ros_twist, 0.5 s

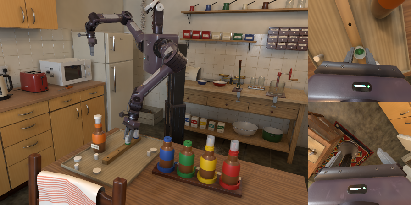R 488 -338 495, 0 0 -100, 0 -100 0, 110. L 361 363 62, 27 9 -96, 32 -95 0, 33. Base. Camera 614 1502 646, -33 -90 -29, -94 33 3

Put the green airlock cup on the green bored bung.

right_twist: {linear: {x: 0.000, y: 0.000, z: 0.000}, angular: {x: 0.00, y: 0.00, z: 0.00}}
right_gripper: {position: 0.110}
left_twist: {linear: {x: -0.001, y: 0.003, z: 0.071}, angular: {x: 0.00, y: 0.00, z: 0.00}}
left_gripper: {position: 0.025}
cmd_vel: {linear: {x: 0.000, y: 0.000}, angular: {z: 0.000}}
